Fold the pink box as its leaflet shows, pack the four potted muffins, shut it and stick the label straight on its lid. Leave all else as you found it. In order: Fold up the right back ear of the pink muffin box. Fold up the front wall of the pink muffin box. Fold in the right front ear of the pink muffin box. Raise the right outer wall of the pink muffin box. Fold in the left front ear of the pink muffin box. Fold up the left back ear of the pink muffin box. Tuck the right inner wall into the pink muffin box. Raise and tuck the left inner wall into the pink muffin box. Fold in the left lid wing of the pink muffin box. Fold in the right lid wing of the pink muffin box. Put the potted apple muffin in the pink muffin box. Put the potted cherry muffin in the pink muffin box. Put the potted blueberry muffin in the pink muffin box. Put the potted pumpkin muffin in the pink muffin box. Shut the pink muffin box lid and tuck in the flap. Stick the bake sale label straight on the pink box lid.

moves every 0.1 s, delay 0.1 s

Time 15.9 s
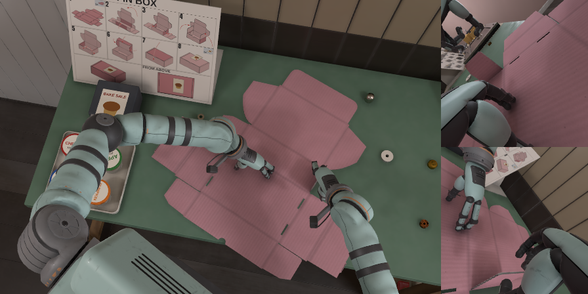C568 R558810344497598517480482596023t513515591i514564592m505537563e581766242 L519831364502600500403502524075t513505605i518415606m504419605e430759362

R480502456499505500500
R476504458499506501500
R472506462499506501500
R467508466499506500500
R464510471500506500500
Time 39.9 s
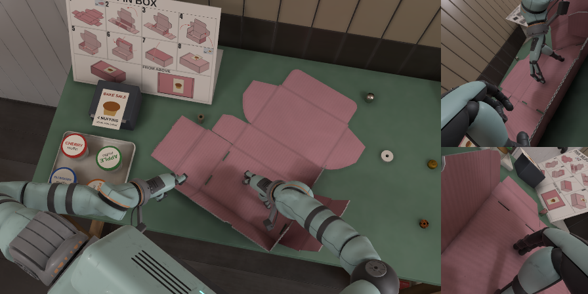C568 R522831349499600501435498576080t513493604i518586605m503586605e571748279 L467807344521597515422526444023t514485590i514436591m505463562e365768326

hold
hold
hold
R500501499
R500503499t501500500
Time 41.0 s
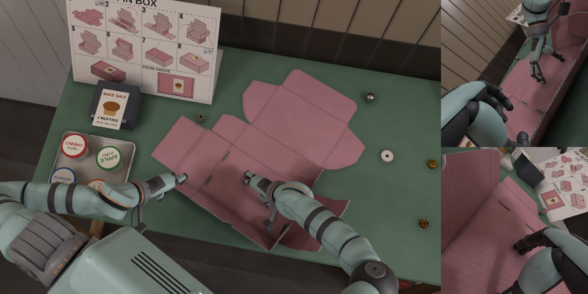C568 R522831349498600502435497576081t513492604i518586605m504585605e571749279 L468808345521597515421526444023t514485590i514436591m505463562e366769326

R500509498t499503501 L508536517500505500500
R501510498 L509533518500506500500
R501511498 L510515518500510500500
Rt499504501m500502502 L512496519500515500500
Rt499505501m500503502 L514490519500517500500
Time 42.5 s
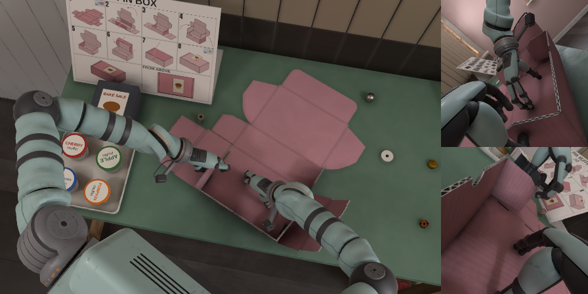C568 R522831349498600503436496576081t513492604i518585605m504585605e571749279 L495817358526597497404526513023t513485591i514436591m505463562e405737369

R500512498 L510499472500515500500
Rt498508501 L507502470500515501500
Rm498505501 L504504470499515501500t501499500
Rt498510502 L500507472499514500500
Rm498506501 L498508477500512500500
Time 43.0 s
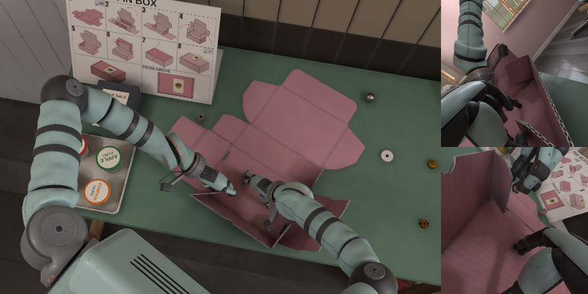C568 R522831349498600503436497576081t513492604i518585605m504585605e570749279 L499817343524597490411526537022t512484590i514436591m505463562e418731372

L499505487500508501500t501500501
Rt498509501 L500501496
Rt498508501
Rt498507501 Lt501500500
Rt498506500
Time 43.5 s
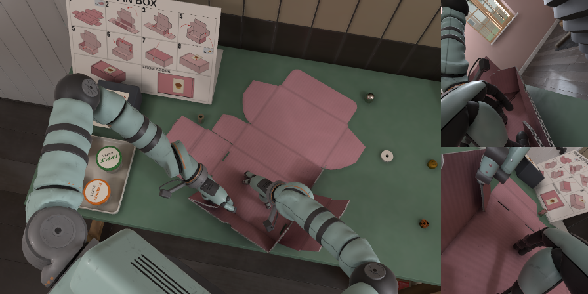C568 R522831349498600503435497576081t513492603i518585605m503586605e570749279 L498820336522597488416525548022t513484591i514436591m505463562e423731372

hold
L500500503t501501500
R500512499 L500500504
Rm499505501
Rt498506501
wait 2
Rm499505500 L501495513500493500500
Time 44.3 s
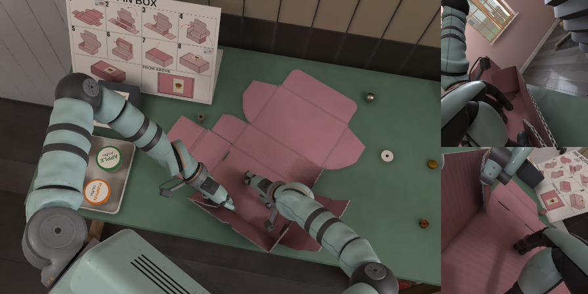C568 R522831349498600503435497576081t513492603i518585605m503586606e571749279 L498820337522597488416525548023t514485590i514436591m505463562e424730372

R500511499 L501490525500486500500t500501500
L497489529499483499500
R499512499t497506501 L492491529499483499500
L488494525500485500500t499500500
R500512499m498505501 L487497520500487500500
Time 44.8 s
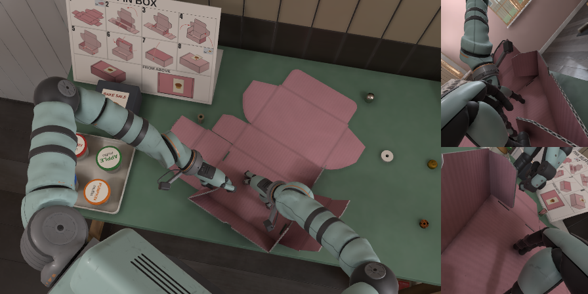C568 R522831349498600502435497576081t513492603i518585605m504586605e571749279 L497816349525597492407526527023t514486590i514436591m505463562e410733370

L487499516500489500500
Rm499505501 L488498510500490499500
L490486500500491494500
L491475490500492489500
L491481480500491487500
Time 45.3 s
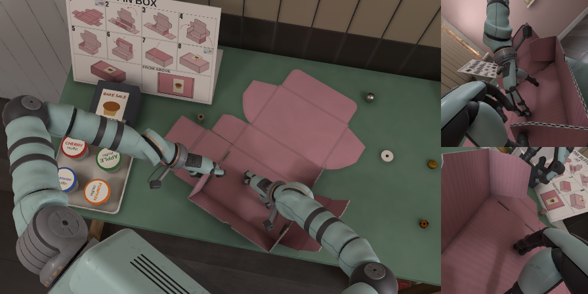C568 R522831349498600502435497576081t513492603i518585605m504586605e571749279 L489811354531595498405531505023t513485590i514436591m505463562e387745360

L493493473500490487500
L494500471501489487500
L495505471501489487500
L499518476501490490500
L504529484500493493500
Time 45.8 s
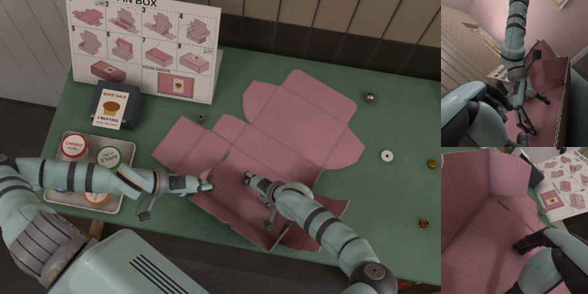C568 R522831349498600503436497576081t513492603i518585605m503586605e570749279 L486809339551585508415552489023t513485590i514436591m505463562e372773329

L513523503500497496500
L520512521
L519504526
L515499521t500499500
L505495507
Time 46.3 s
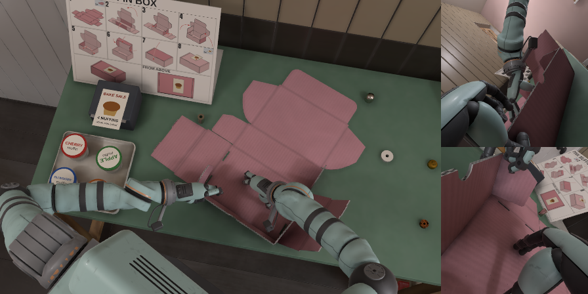C568 R522831349498600503436497576081t513492603i518585605m503586605e571749279 L493817344555583510419556485023t514486590i514436591m505463562e380779331

L494491495500500501500
L490480500499500507500
Rm499504500 L491471514497501513500
L497480531497502514500
L503494544498503512500
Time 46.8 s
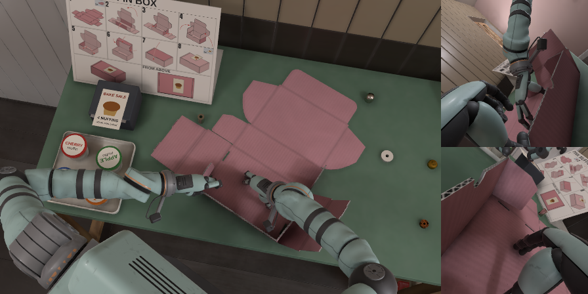C568 R522831348499600503436497576081t512492603i518585605m503586605e570749279 L490809346547588509413547485023t513485591i514436591m505463562e378770338

R500513499 L505501549498503511500
R500513499 L505502550498503511500
L506503549498503511500
Rm499504501 L507504547498503509500
L507504538499502507500
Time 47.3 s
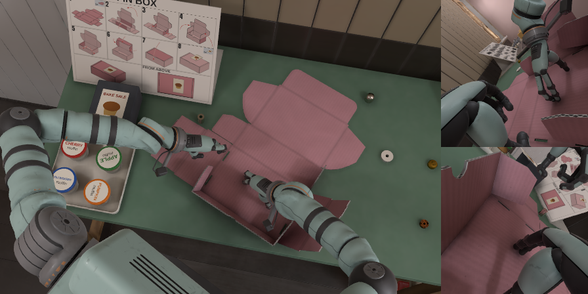C568 R522831349499600502436498576081t513492603i518585605m503586605e570749279 L492810373526597503404526489023t513485591i514436591m505463562e396739366

L506504529500501505500
L506504526500501504500e518494506
Rm499504502 L506505527500501503500e502523497
L508511531499502502500e506536495
R500512499 L512515539500502502500e518538495
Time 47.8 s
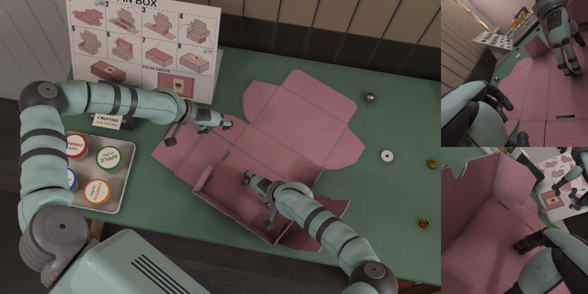C568 R522831349499600502436498576081t513492603i518585605m504586605e570749279 L494812388519598502402519491023t513485591i514436591m505463562e404736369

L515519542e529538494
Rm499505501 L515522540500501500500e538534493
L511531529
Rm498505501 L506539517
L502535507
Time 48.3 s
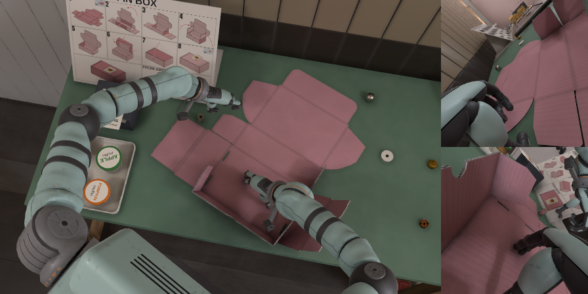C568 R522831349498600503436497576081t513492603i518585605m504585605e570749279 L501824408518598500402518494023t513485591i514436591m505463562e421756365

L502523501
L503512499
L503505499
L506502497
Rt496506501 L509502494
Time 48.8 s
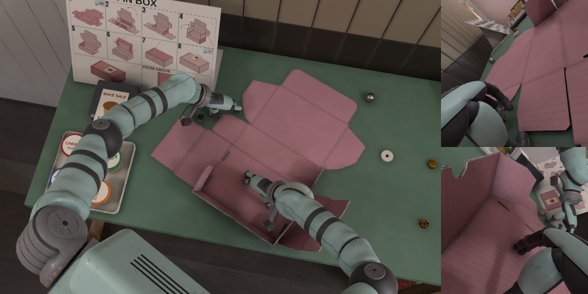C568 R522831349498600503435497576081t513492603i518585605m504585605e570749279 L503834409518598501402518494023t513485590i514436591m505463562e430763361

L508501495
L507499497
Rt497507501m498506500 L506493498t505498500
R501512498498499499500 L507487497t506497499
Rm499507500 L507483496t507497498
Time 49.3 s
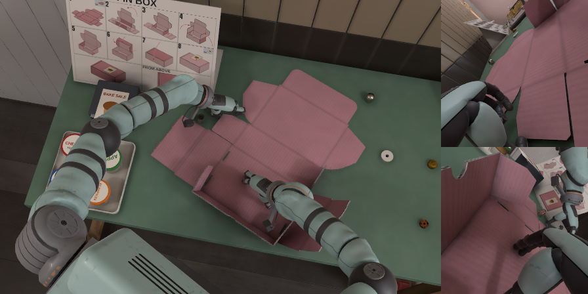C568 R522831349498600503436496576081t513491603i518585605m503585605e571749279 L504832408517598502402517494025t509488592i514436591m505463562e428761362

L509482494t508496498
Rm499507501 L511482493t509495498
L512484492
L504492498t509495498e497492504
L493502505t509495499
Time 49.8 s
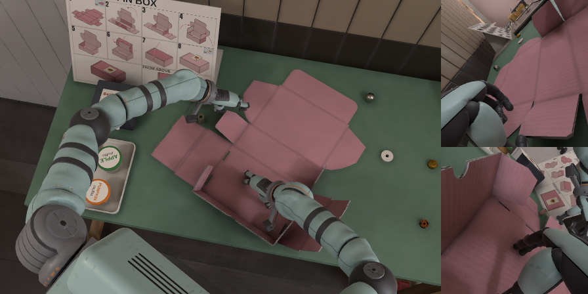C568 R522831349499600503435497576081t513492603i518586605m503586605e571749279 L506823406517598502402517494023t512486590i514436591m505463562e424755365

R500512499 L487516510t508496499
Rm500506500 L486527511t498501501
L491526507500500500500t495503501
L498518502t494503501
Rt496505500m500505501 L504509499
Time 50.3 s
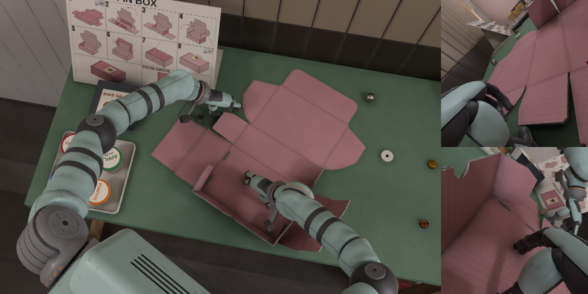C568 R522831349499600502435497576081t513493604i518586605m503587605e571749279 L501832410518598501402518494021t517483590i514436591m505463562e428761362

L507503496
L513500492
L518498488
L515489488
R499511499 L509478489500499500500
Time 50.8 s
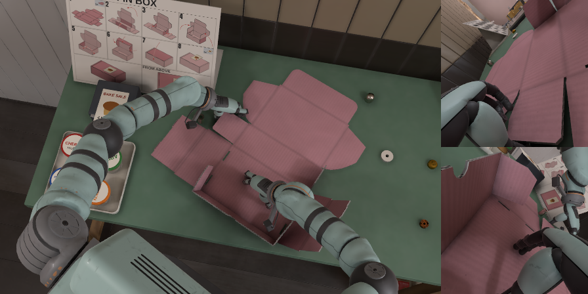C568 R522831349499600502435497576081t513493603i518586605m504586605e570749279 L506834406517598501402517494023t513485590i514436591m505463562e430763361

Rt495506500 L510476487499498500500t502499500e486477513
Rm499505500 L511479484499498500500t503499500e492476512
L513482483e497478509
L515486483500499500500
L518491483t502500500
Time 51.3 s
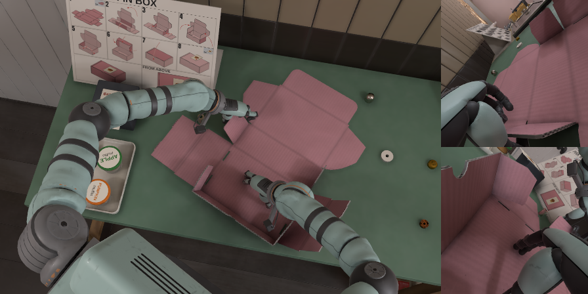C568 R522831349499600502435498576080t513493603i518586605m504587605e570749279 L513822397517598502402517491023t513485590i514436591m505463562e426749367

R499512499m499504501 L520496484
L522501485t503499500m500501500
L523506486
L521512487t507497499
L518516489t503498499
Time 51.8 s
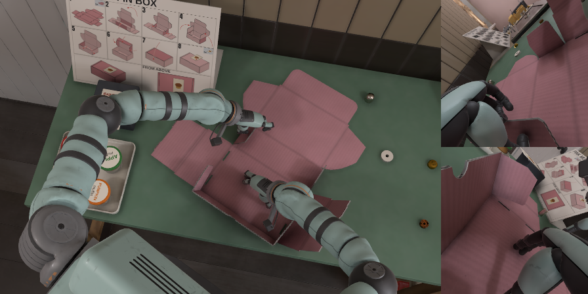C568 R522831349499600502435497576081t513493603i518586605m503586605e570749279 L524822388517599502402517491023t514486591i514436591m505463562e435748367

L514519492t502498499
L511521494
Rm499504501 L507514497
hold
L500501501t499500500
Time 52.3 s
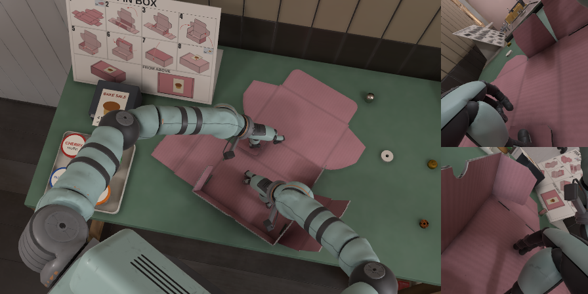C568 R522831349499600502435497576081t513493603i518586605m503586605e570749279 L530831384517599502402517491021t516484590i514436591m505464562e441755362

hold
Lt498501500
Lt498501501
Rm499503501 L498495503t496506501i499495500
L493485506t496514506i499490505
L488479509t496517507i499490506e487479512
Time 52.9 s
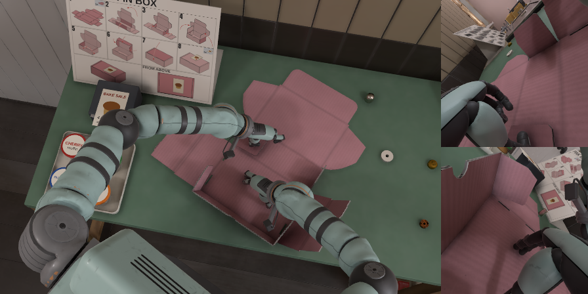C568 R522831349499600502435497576081t513493603i518586605m503586605e570749279 L529828385517598502402517491028t513489592i513432592m505464562e439752364

L484480511t497515506i500492506e484482511
L482484514t498511504e480489508
L479489516t501501501e479496505
L480492514t503496500
L486493510t503494499
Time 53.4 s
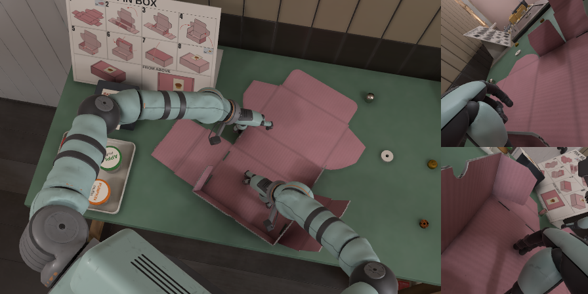C568 R522831349499600502435497576081t513493603i518586605m503586605e570749279 L519820392517599502402517491045t511501598i513424598m505464562e429746368

Rm500503502 L493488506500502500500
L497477502502505502500
Rt496506501 L498473500505509503500t500499500
L498480499506513504500
L498489499507515505500
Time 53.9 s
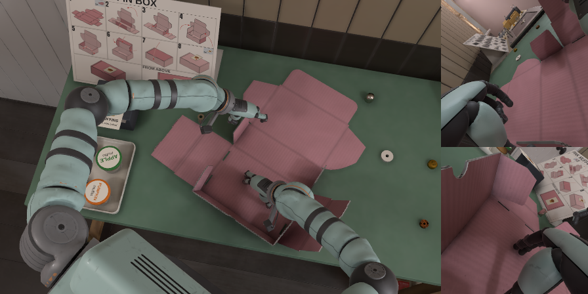C568 R522831349498600503435497576081t513492603i518586605m504586606e570749279 L516810393515599506401514502041t513497598i513424598m505464562e426741370

L498494499507516506500
Rm500504501 L499495498507516506500
L498495498508516505500
Rm499504500 L498495498508516505500e505493501
L498496498507516505500
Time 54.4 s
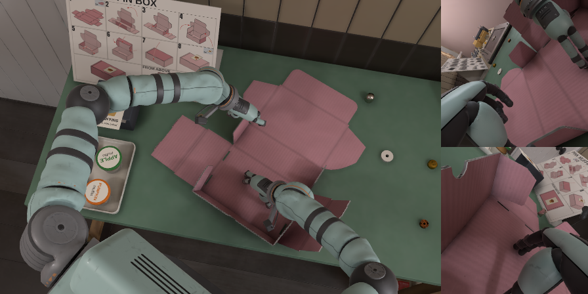C568 R522831349498600503436497576081t513492603i518586605m504585606e570749279 L515807392508598517406502533041t513497598i513424598m505464562e427739370

Rm499504500 L498496498507516506500
L497496498507515506500
L498497499506512504500
L500499500503506502500
hold
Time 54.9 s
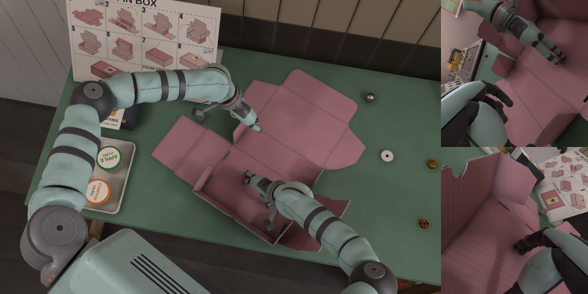C568 R522831349499600502435498576081t513492603i518586605m503586605e570749279 L513805391505596528418488556041t513497598i513424598m505464562e430736371

Rm499504501 L500500501
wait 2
Lt500502503i501497504m500499508
Lt502507506i502492506m499494525
Lt502511506i504490506m498471540
Lt500511503i504492503m499454535
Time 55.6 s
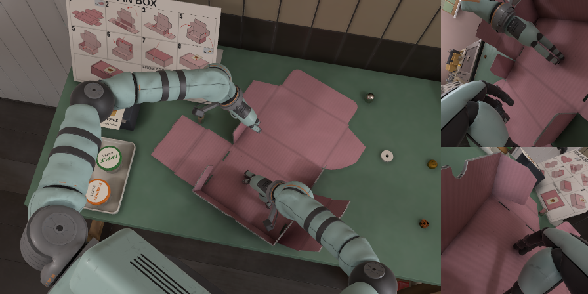C568 R522831349499600502435497576081t513492603i518586605m503586605e570749279 L513805391505596528418488556054t514504603i515416604m504459586e430736371

Li503496500m499456519
Lm500470504
Li501499500m500485500
Lm500493499
L500502501t500496501i500503500m500507500
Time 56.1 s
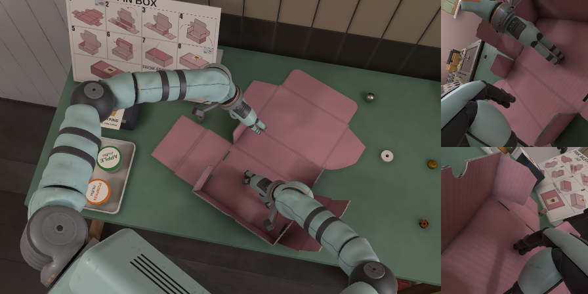C568 R522831349499600502435497576081t513492603i518586605m503586605e570749279 L513805391505596528418488556081t513510603i518413605m503411606e430736371

Rm499505502 L501507502t500490501i500510500m500511499
L502513503t500486501i500511500m500512500
L503520504t500487500m500512500
L503523506t499489500i500507499m500512500
L503523505t499488500i500511500m500512500
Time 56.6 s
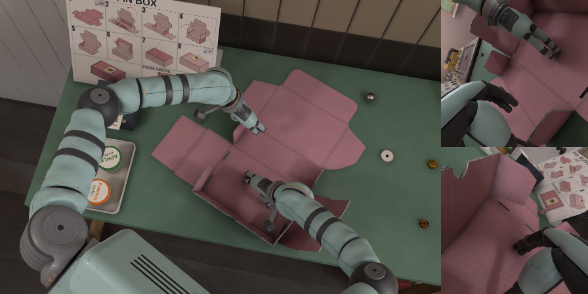C568 R522831349498600503435497576081t513493603i518586605m503586606e570749279 L514812392505596528418488556058t513496605i518425605m503426605e432741369

L503520505t500487500i500512500m500512500
L502515504t500489500i500512500m500511500
Rm500505500 L501509503t500491500i500505500m500505500
Lt500497500i500505500m500504500
L500501501i500501500m500501500
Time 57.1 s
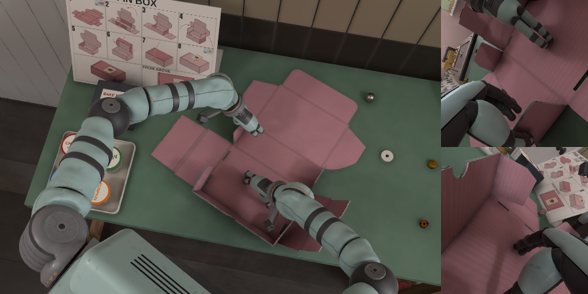C568 R522831349498600503435497576081t513493603i518586605m504586606e570749279 L515821394505596528418488556028t512481605i518439605m503441605e436748367

L500500501t501492498i500507499m500504499
Lt502480493i500514496m500508497
Lt501484496i500511497m500507498
Lt501487497i500509498m500506499
Lt500495499
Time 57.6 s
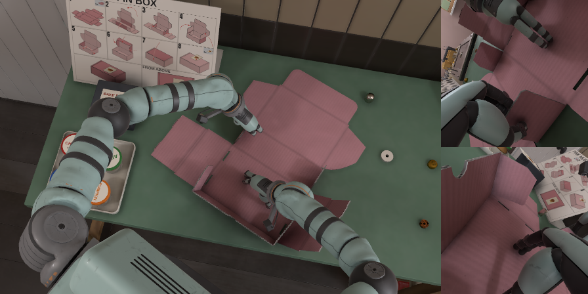C568 R522831349499600502435497576081t513493603i518586605m504586605e570749279 L515821394505596528418488556002t514465601i518452602m503449603e436748367

Rm499505500 Lt500494498i499505499m500504499
Lt500494498i499506498m500505499
Lt501494498i499507498
Rm499504501 Lt501493498i500507498
Lt501491497i500507498m501504500
Rt495505500
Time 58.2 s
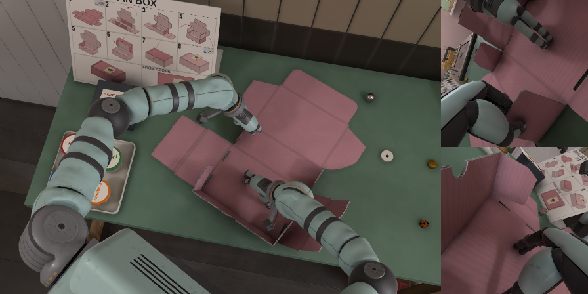C568 R522831349499600502435498576080t513493604i518586605m503586605e570749279 L515820394505596528418488556000t514464602i517454603m504453604e436748367

Lt501490496i500508497
Lm500505498
L499499500t501489496
L498497498501499501500
L496494492503497501500e491485507
L494491487504496501500
L493492486503496501500
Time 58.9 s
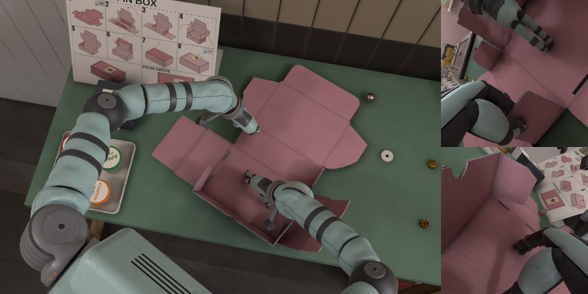C568 R522831349499600502435498576080t513493603i518586605m504586605e570749279 L514818391503595532416484552000t513465602i518454604m504453604e433742369

L494494487502496500500t502488495i499509497
L494495487502495500500
L494496488502495500500t504487494m500504499
L494498488501496499500
L494499487501496498500e494490502
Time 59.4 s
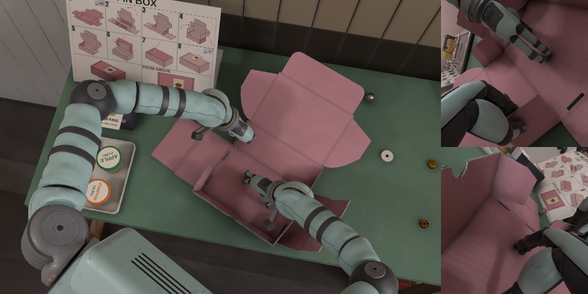C568 R522831349499600502435497576081t513493603i518586605m504586605e570749279 L511816385501593537412483544000t512465602i517454604m503454604e428735371

L493500486501495498500t505486494i500509496m500505498
Rm499503501 L493500487500495498500
L494502487499495498500
L494503488500495497500
L494504488500495496500e487510498
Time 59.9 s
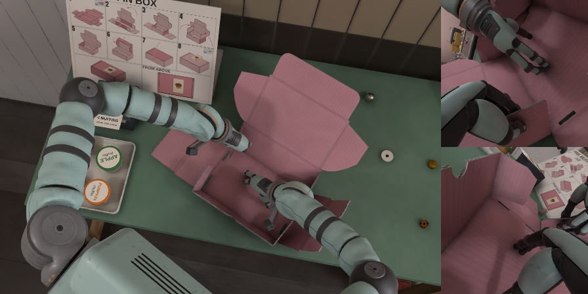C568 R522831349499600502435497576081t513493603i518586605m504586605e570749279 L507816379501592538408486536000t512465602i518454604m503454604e425734371

L494505488499495495500e486513497
L493508486499494493500e481521495
Rm498503502 L492512484498494492500t505485494i498510496m501504499e476528492
L494514489496496494500e484523492
L497515495494497497500e496512496
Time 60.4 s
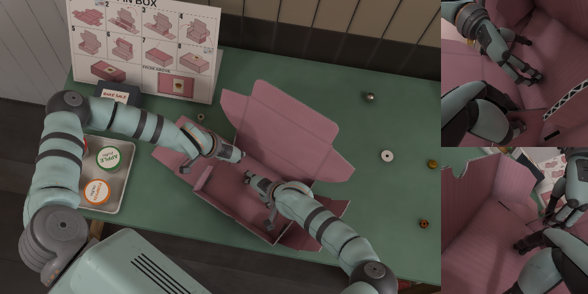C568 R522831349499600502435497576080t512493603i518586605m503586605e570749279 L504821372509593537403499526000t513464602i517454605m503454605e414746368

L499517499492499500500e506503500
L500520502492500502500e512499502
Rm500503501 L500522503491500503500
L500522504491500503500
Rm501503500 L500516504
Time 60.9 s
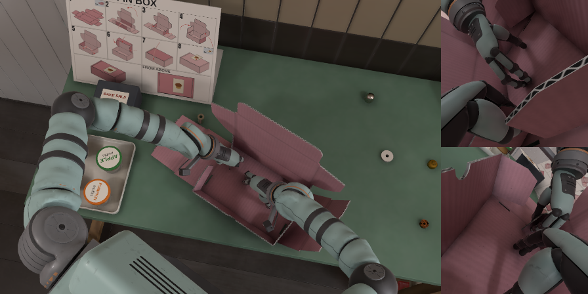C568 R522831348498600503435497576080t512493603i518586605m502586606e570749279 L504829371507597523403501525000t515464602i516454605m504455605e420743369

Rt497505500
Rm501502500 Lt500488495m500506498
hold
Lm500506497
Rt497505501 L500509503t501484492i501513494m501507496
Rm501501501 L500510503t501483492
